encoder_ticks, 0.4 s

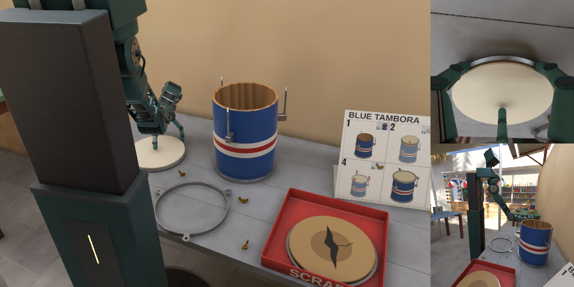R joints -8 27 66 31 -74 134, 529 122 27, -17 2 -98, -59 -80 9, 131, tips 0 -73 152, 64 37 152, -64 37 153. Torso joints 634. Base. Camera -622 -440 831, 80 23 -55, 25 -97 -4
1960,2358,2799,2398,1203,3576,131,0,-73,152,64,37,152,-64,37,153,634,0,0,2048

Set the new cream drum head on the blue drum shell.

1914,2203,3041,2373,1147,3664,130,0,-73,153,64,37,153,-63,36,152,634,0,0,2048
